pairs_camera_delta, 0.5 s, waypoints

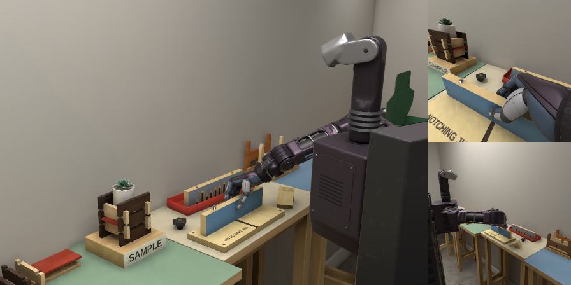R 52 181 1459, -35 92 -19, -84 -22 49, 15, tips 13 21 105, 18 50 105, 3 49 105, -11 46 102, -23 47 91. Base. Camera 641, 1 -96 -28

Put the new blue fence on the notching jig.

position x=+0 y=+0 z=+0 rotation rx=+0.0 ry=+0.0 rz=-0.1 grip=+20 thumb thumb_x=+0 thumb_y=-6 thumb_z=-1 index index_x=+0 index_y=+12 index_z=+0 middle middle_x=+0 middle_y=+13 middle_z=+0 ring ring_x=+0 ring_y=+13 ring_z=+0 little little_x=-1 little_y=+13 little_z=+1 | base forward=+0 left=+0 turn_left=+0.0
